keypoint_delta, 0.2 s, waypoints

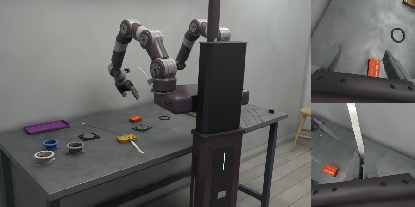R -29 404 2048, -83 54 14, 16 -1 99, 10. L -143 472 1931, 38 79 48, 80 -2 -61, 94. Base. Camera 615, 0 26 97, 100 -2 0

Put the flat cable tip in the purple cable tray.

R499500499502500506500500497 L499500500501500499501500499 B490557533
